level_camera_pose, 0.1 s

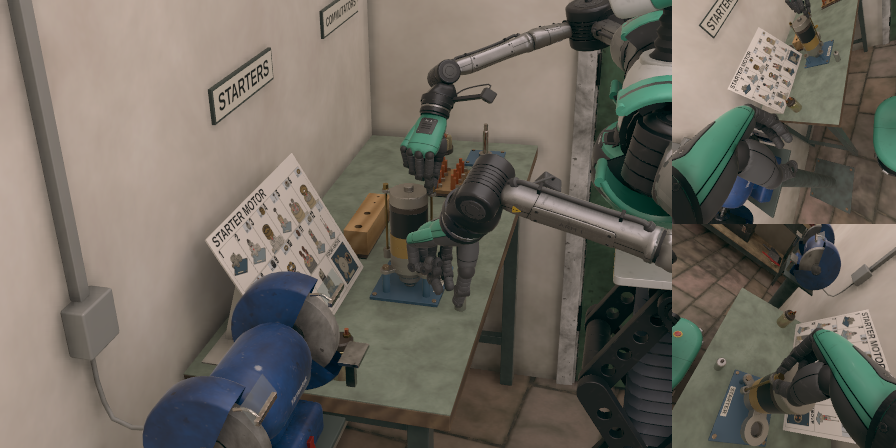R 152 714 1629, 1 100 0, -48 0 -87, 0, tips 14 35 124, 16 56 126, 7 44 64, -10 41 57, -22 41 52. L 123 613 1045, 0 100 1, 38 1 -92, 24, tips 15 -27 124, 23 -67 125, 6 -66 125, -10 -41 66, -21 -39 60. Base. Camera 956, -2 44 90, 100 5 0
R538679657501600500452500413000t500500500i500500500m500500500r500500500l500500500 L531653511500600501538501408024t500500500i500500500m500500500r500500500l500500500 B500500500

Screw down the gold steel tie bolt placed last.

R538679657500600500425500434000t504515495i503485495m500501499l500501499 L531653511500600501538501408025
